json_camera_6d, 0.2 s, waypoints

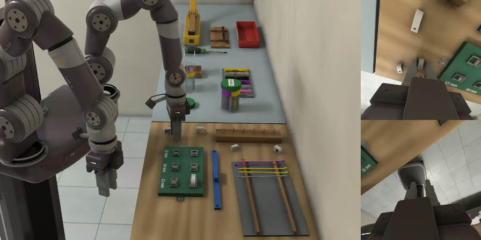R -188 175 1325, 1 87 49, -42 45 -79, 24. L -15 46 1745, 0 87 49, 17 48 -86, 24. Base. Camera 920, 0 -87 -49
{"right": {"position": [-0.188, 0.175, 1.325], "rotation": [0.907, 0.199, -0.370, -0.421, 0.451, -0.787], "gripper": 0.024}, "left": {"position": [-0.015, 0.046, 1.745], "rotation": [0.986, -0.087, 0.145, 0.169, 0.483, -0.859], "gripper": 0.024}, "base": [0.000, 0.000, 0.000]}

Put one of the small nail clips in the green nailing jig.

{"right": {"position": [-0.187, 0.176, 1.325], "rotation": [0.907, 0.204, -0.368, -0.421, 0.447, -0.789], "gripper": 0.024}, "left": {"position": [-0.014, 0.047, 1.745], "rotation": [0.986, -0.089, 0.141, 0.166, 0.481, -0.861], "gripper": 0.024}, "base": [0.001, 0.000, 0.000]}
